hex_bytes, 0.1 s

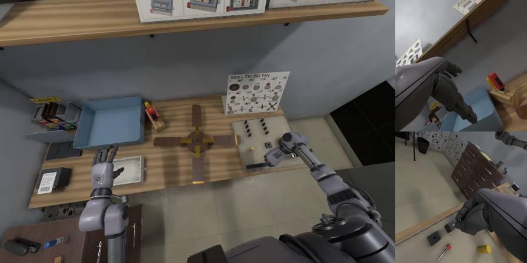R 448 837 154, 2 100 -3, -78 0 -62, 0, tips 15 38 124, 21 53 125, 5 53 125, -12 42 56, -28 39 51. L -355 587 128, -10 71 70, 10 71 -70, 96, tips 15 12 123, 26 -105 124, 5 -106 125, -16 -106 122, -40 -102 103. Base. Head -18 66. Camera 915, 0 91 41, 100 0 0

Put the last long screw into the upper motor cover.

8037FF77D800800800FFF800800800800800800800800800800800800800800800800800800800800800000800800800800800800800800800800800800800800800800800800800800
